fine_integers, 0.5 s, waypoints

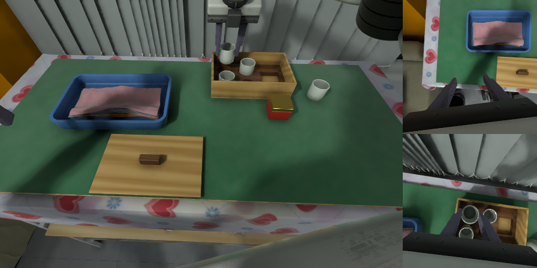R 700 -224 110, 26 -7 -96, -25 -97 0, 48. L 443 314 198, 19 -1 -98, -5 -100 0, 80. Base. Head -12 53. Camera 142 -16 457, 58 -13 -80, -22 -98 0
69958,-22359,10991,30526,-3894,4122,4833,44309,31375,19798,31231,-846,3005,7963,0,0,0,-2172,9297

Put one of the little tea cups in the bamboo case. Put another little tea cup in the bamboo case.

69946,-22371,9682,30590,-3766,4107,4173,44224,31479,19797,31225,-842,3072,7869,-1,-4,3,-2172,9297
